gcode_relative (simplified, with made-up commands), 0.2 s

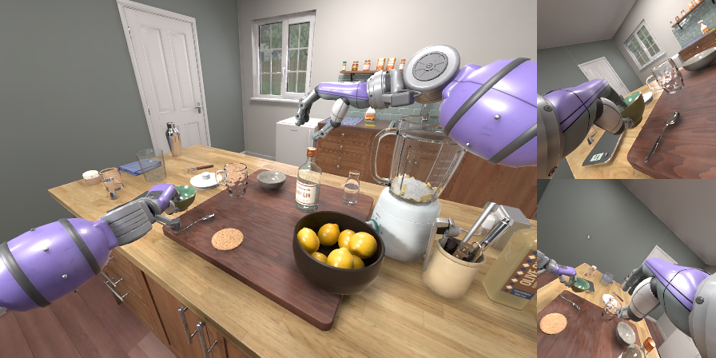R 634 -72 378, 33 46 -83, 47 68 56, 34, tips 15 22 125, 21 71 125, 4 71 125, -12 72 122. L 681 304 124, 58 7 -81, -80 -10 -59, 0, tips 16 -40 123, 22 -55 125, 3 -53 125, -12 -59 121. Head 2 26. Camera 160 3 479, 90 3 -44, 4 -100 0

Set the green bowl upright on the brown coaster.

T1 G91 G1 X0.0 Y0.0 Z0.0 A0.0 B0.0 C0.0 S34.0
T2 G91 G1 X-21.5 Y-40.8 Z0.0 A0.2 B0.0 C-2.8 S0.0
